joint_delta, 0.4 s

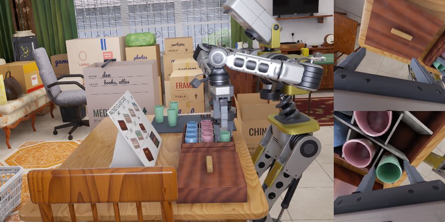R joints 104 -19 -113 88 -75 63 -24, 294 151 844, 1 0 -100, -82 -57 -1, 67. L joints 123 82 -107 97 -84 105 -166, 377 460 1011, 0 0 -100, -3 -100 0, 110. Torso joints 362. Base. Camera 642 1634 1354, -7 -97 -25, -99 9 -6

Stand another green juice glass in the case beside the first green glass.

R505504506503503504500509 L500500500500500501500500 B500500500
